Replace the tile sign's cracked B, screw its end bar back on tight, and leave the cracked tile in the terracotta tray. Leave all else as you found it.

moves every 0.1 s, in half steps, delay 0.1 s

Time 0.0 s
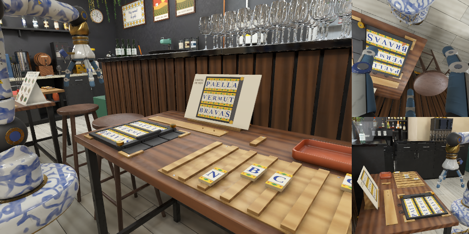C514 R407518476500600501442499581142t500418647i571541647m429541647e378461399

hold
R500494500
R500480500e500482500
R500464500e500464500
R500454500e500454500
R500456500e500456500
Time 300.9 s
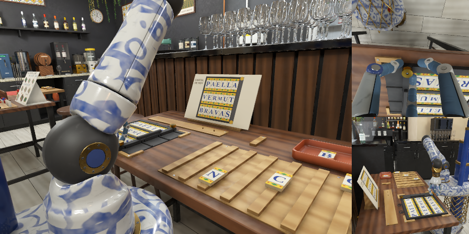C514 R444567429499600501466499594038t500474647i523513647m478520648e493468374

Rm500495499
Rm502494498
Rm502495499
Rt500503500i497498500m503496499
Rt500505500i495497500m504496500
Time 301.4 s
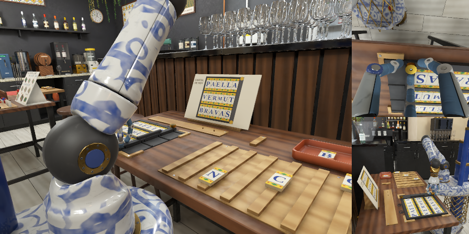C514 R447567430499600501467499594037t500474647i523513647m477514647e495469373

Rt500505500i495497500m505497500
Rt500505500i495497500m504498500
Rt500505500i495497500m505498500
Rt500505500i495497500m505498500
Rt500501500i499500499m505497500
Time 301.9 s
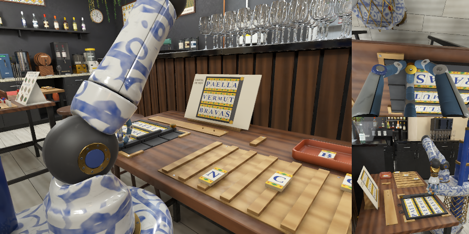C514 R447567430499600501467499594022t500482647i517509648m483510647e495469373

Rt500504498i494497497m505497498
Rt500509495i487493493m511494493
Rt500511495i485492492m513493492
R500500500500504500500m512493493
R500498500500526500500
R500498500500550500500t500509496
R500498500500562500500i486493493
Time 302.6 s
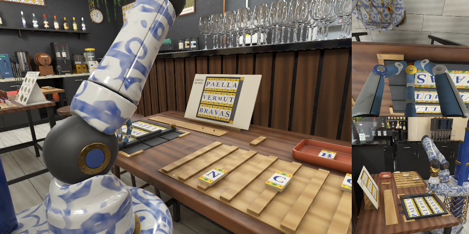C514 R447568430499600501474499596019t500483646i516508647m484510646e494468373

R502498499500564500500t500510495i485493492m513491493e479486492
R502498499501556502500t500512494i483493491m514490491
R502498499501550502500i481493490m515489491
R502498499500546500500t500513494i480492490m516488491
R502498499500546500500m515488491
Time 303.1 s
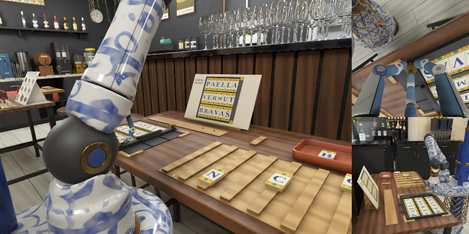C514 R446568430498600501530500596019t500484646i516507646m485510646e487464371

R502498499500546500500
R502498499500546500500i479493490
R502498499500544500500
R502498499500546500500e488494495
R502498499500546500500i479495489
